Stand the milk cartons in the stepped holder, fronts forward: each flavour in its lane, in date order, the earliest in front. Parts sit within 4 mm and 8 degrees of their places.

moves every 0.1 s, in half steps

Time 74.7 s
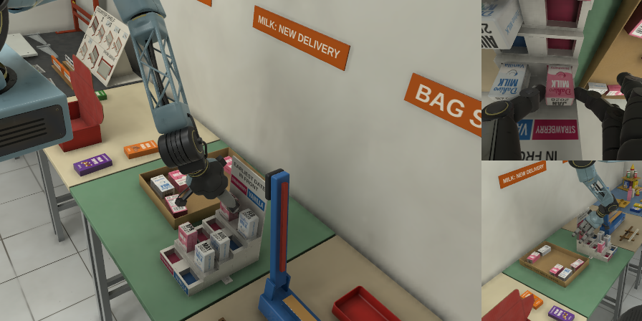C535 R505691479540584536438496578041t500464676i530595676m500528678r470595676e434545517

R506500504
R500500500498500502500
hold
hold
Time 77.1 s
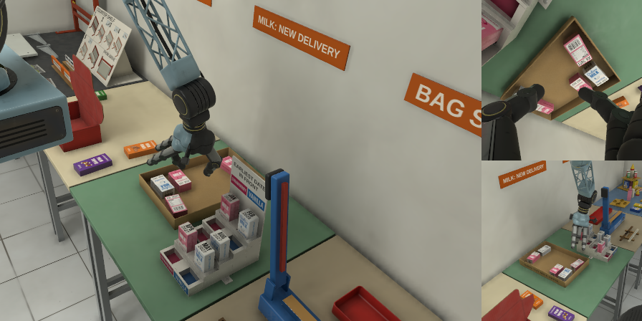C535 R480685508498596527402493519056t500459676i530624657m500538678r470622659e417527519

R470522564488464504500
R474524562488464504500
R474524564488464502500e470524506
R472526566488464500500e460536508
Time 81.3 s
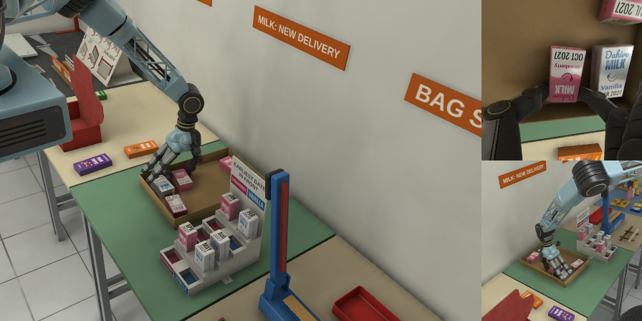C535 R466722548490599494414488451044t500468675i530621660m500535678r470617663e403566520

R500494500t500506499i500492506r500495504
R502484500i500492506
R502468500i500492505r500496503
R500448498i500492505m500492498r500497502
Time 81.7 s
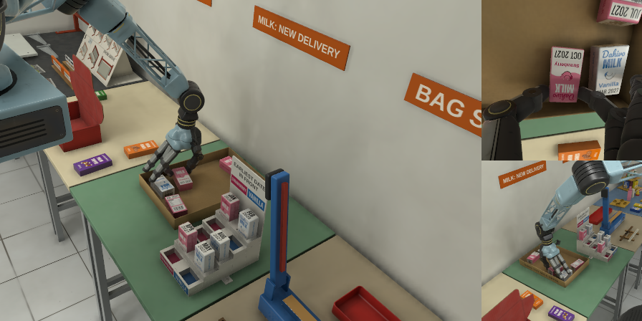C535 R466718548490599495414488451043t500469675i530610668m500534678r470612668e402563521

R498432500e480452506
R498422500i500493504
R500420498r500499501
R502424500
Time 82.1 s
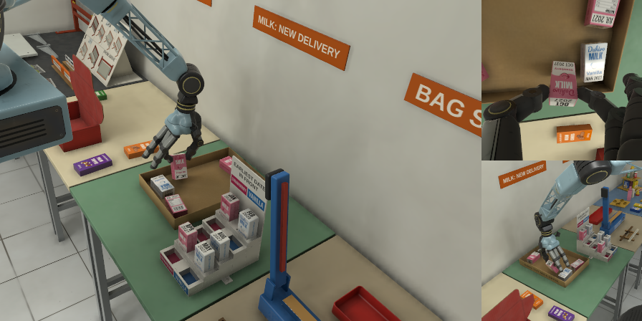C535 R466703548490599495413489451042t500469676i530602673m500534678r470610669e398551522

R500444498i500497501
R500472500
Ri500497501r500501499
hold
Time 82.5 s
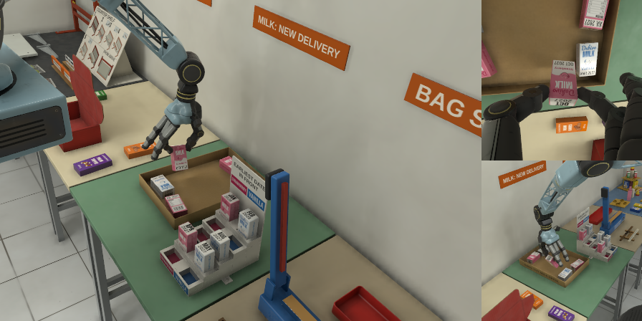C535 R466696548490599495414489451042t500469676i530599674m500534678r470609670e396545522

hold
Rr500497502
R500498496500502500500t500506499m500491498r500496502
R506494480504510502500t500508498m500488497r500495503
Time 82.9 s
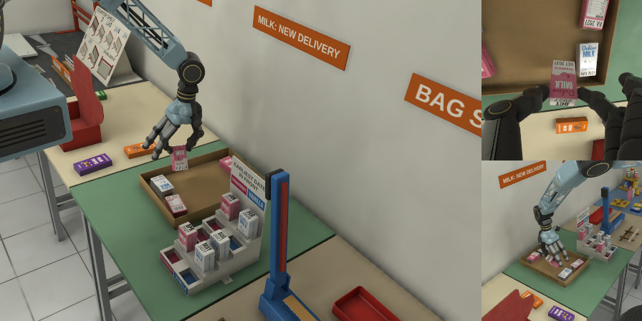C535 R466696548490599495413489452042t500469676i530598675m500534678r470607671e396545522

R512488460510520504500t500509498i500498501m500487497r500496502
R518482442514528504500r500495503
R518480434516530504500i500498501m500487497
R518480432516532504500i500498501r500496502e544450494
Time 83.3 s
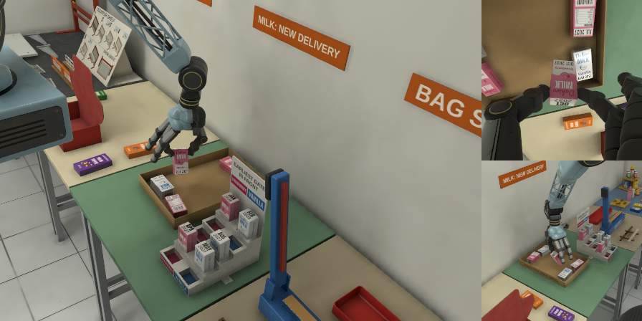C535 R469693538488599506406490467041t500469676i530596675m500534678r470602674e403536521

R518480432516532504500e540460494
R518482430516532502500
R518480430518532500500r500498501
R518482430518534500500
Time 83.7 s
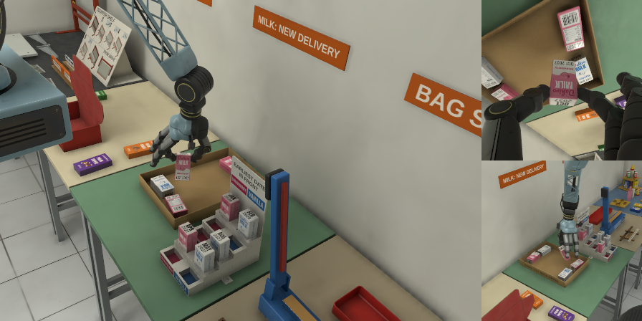C535 R472689523490597521401492489041t500469676i530595676m500534678r470599675e412528520

R518480432518534500500
R518482430516532498500e524498496
R518484430516532496500
R518484430516532494500
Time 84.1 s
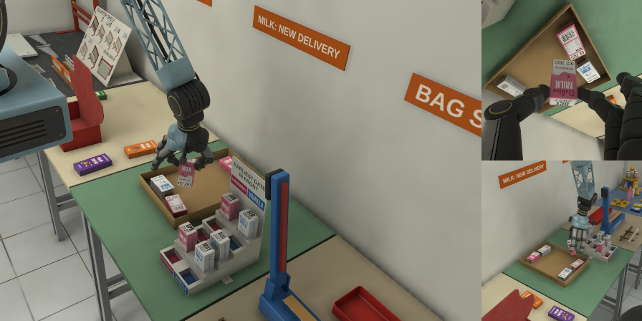C535 R476685511497594534401493510041t500469676i530595676m500534678r470598675e417526519

R518484432516532494500
R520486430516532494500
R520486430518532492500
R518486432516532490500e520534500
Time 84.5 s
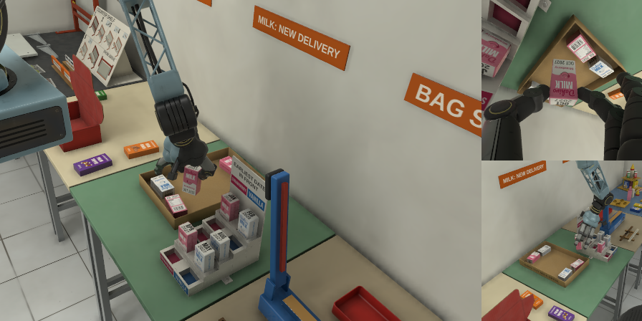C535 R481681495513588545407496536041t500469676i530595676m500534678r470598675e423530518

R518488432516532490500
R520490434516532488500
R522494434514532488500
R522498436514532488500
